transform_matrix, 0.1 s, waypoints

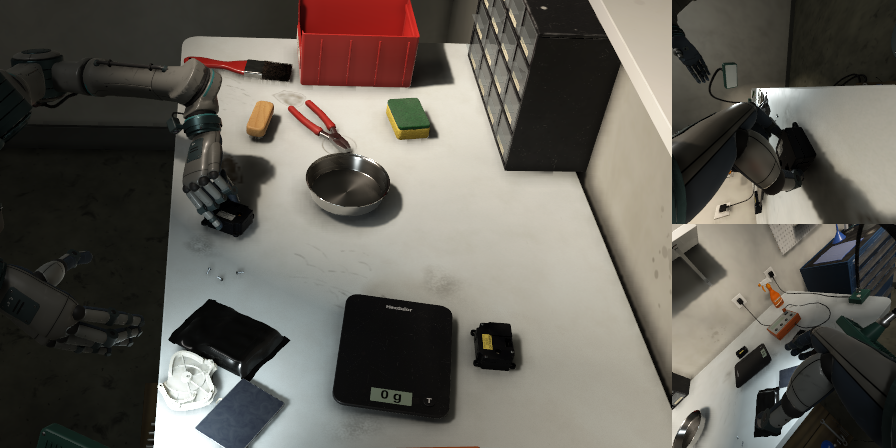R 460 -105 263, 32 84 -43, 86 -45 -23, 93, tips 15 -10 122, 21 103 119, 4 105 123, -13 105 119, -28 101 98. L 414 330 24, 63 -4 -77, 3 100 -3, 27, tips 15 -13 122, 15 -77 123, 7 -33 70, -8 -29 65, -17 -31 57. Camera 937 -813 1141, -20 72 -67, 94 34 8
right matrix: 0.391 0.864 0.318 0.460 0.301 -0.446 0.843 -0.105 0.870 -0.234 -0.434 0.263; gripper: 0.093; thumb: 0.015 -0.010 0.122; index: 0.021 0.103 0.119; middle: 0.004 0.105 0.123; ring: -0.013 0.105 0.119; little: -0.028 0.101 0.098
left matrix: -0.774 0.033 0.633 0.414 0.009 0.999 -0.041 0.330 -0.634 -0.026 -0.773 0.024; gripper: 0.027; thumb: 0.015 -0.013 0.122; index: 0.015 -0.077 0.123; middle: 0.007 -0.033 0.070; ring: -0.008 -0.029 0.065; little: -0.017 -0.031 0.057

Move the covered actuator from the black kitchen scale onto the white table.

right matrix: 0.391 0.864 0.318 0.460 0.300 -0.446 0.843 -0.105 0.870 -0.234 -0.434 0.263
left matrix: -0.774 0.033 0.633 0.414 0.010 0.999 -0.040 0.331 -0.634 -0.025 -0.773 0.025; gripper: 0.032; thumb: 0.015 -0.008 0.122; index: 0.016 -0.081 0.123; middle: 0.007 -0.032 0.070; little: -0.017 -0.031 0.056
